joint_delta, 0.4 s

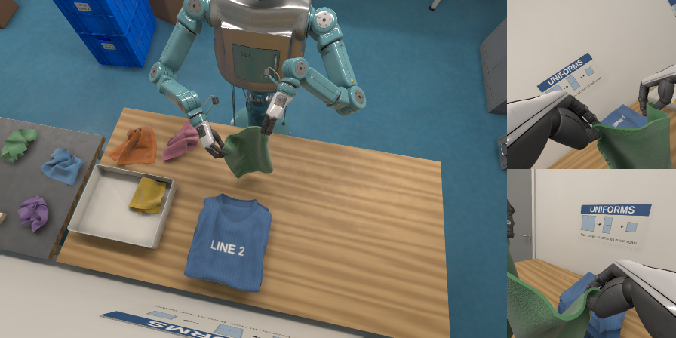R joints 52 29 -43 106 45 -54 52, 563 -32 1048, 11 63 -77, 95 15 26, 0, tips 17 45 122, 22 55 125, 3 50 123. L joints 65 35 -45 134 29 -95 63, 497 108 1145, 40 -21 -89, -91 5 -42, 0, tips 14 -45 122, 22 -57 126, 4 -48 122. Torso joints 327. Base. Camera 971 168 1982, -36 -8 -93, -20 98 -1

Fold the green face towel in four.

R566511476465565490402500t504533480i497473486m501491495 L514450434513393349618500t504481490i497518491m501502499 T498 B500500500
